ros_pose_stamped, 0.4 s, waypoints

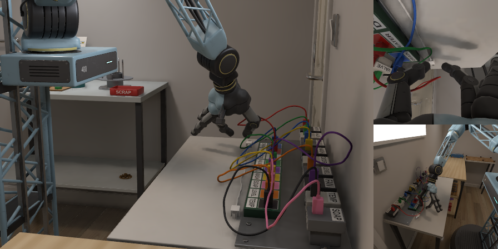R 578 97 63, 16 56 -81, -97 26 -1, 27, tips 0 -26 175, 30 124 157, 0 25 178, -30 125 157. Base. Camera 672 -1274 394, -17 96 -22, 98 18 0
pose: {position: {x: 0.5780, y: 0.0970, z: 0.0628}, orientation: {x: -0.580, y: 0.755, z: 0.182, w: 0.245}}
gripper: {position: 0.0269}
thumb: {thumb_x: 0.0000, thumb_y: -0.0255, thumb_z: 0.1754}
index: {index_x: 0.0303, index_y: 0.1244, index_z: 0.1570}
middle: {middle_x: 0.0000, middle_y: 0.0247, middle_z: 0.1784}
ring: {ring_x: -0.0303, ring_y: 0.1247, ring_z: 0.1570}
base: {forward: 0.0000, left: 0.0000, turn_left: 0.000}

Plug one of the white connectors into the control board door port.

pose: {position: {x: 0.5921, y: 0.1292, z: 0.0662}, orientation: {x: -0.672, y: 0.674, z: 0.214, w: 0.221}}
gripper: {position: 0.0266}
thumb: {thumb_x: 0.0000, thumb_y: -0.0260, thumb_z: 0.1753}
index: {index_x: 0.0303, index_y: 0.1243, index_z: 0.1575}
middle: {middle_x: 0.0000, middle_y: 0.0250, middle_z: 0.1786}
ring: {ring_x: -0.0303, ring_y: 0.1240, ring_z: 0.1574}
